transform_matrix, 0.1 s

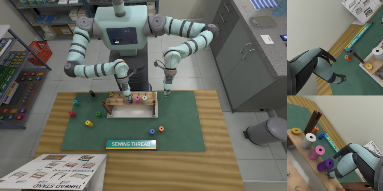R 447 44 188, 0 0 -100, 98 18 0, 25, tips 13 13 104, 12 65 105, 5 36 62. L 459 265 267, -1 0 -100, -100 7 1, 32, tips 13 -9 104, 13 -70 105, 6 -37 62. Base. Camera 830 178 913, -48 -5 -88, -1 100 -5
right matrix: -0.178 0.984 0.000 0.447 0.984 0.178 -0.003 0.044 -0.003 -0.001 -1.000 0.188; gripper: 0.025; thumb: 0.013 0.013 0.104; index: 0.012 0.065 0.105; middle: 0.005 0.036 0.062
left matrix: -0.068 -0.998 -0.005 0.459 -0.998 0.068 -0.001 0.265 0.001 0.005 -1.000 0.267; gripper: 0.032; thumb: 0.013 -0.009 0.104; index: 0.013 -0.070 0.105; middle: 0.006 -0.037 0.062
base: 0.000 0.000 0.000

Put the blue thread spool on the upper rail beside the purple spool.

right matrix: -0.161 0.987 -0.002 0.447 0.987 0.161 -0.004 0.019 -0.004 -0.002 -1.000 0.219; gripper: 0.026; thumb: 0.013 0.012 0.104
left matrix: -0.224 -0.975 -0.006 0.487 -0.975 0.224 -0.001 0.253 0.002 0.006 -1.000 0.247; gripper: 0.035; thumb: 0.013 -0.007 0.104; index: 0.013 -0.072 0.105
